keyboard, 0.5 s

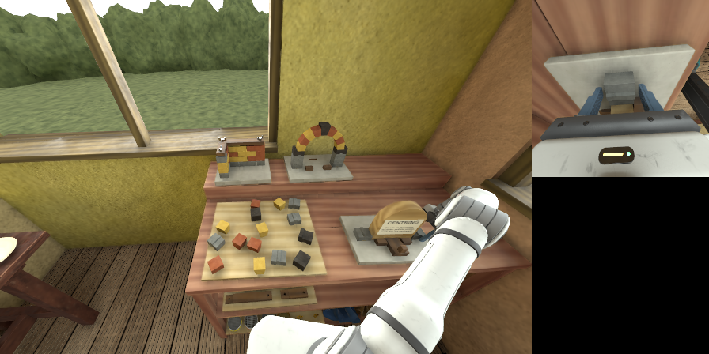R 661 703 479, -35 94 -1, 3 0 -100, 65. Base. Head 8 39. Camera 753, 0 63 77, 100 0 0

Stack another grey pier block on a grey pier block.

> d9 r60 w5 q1 l1
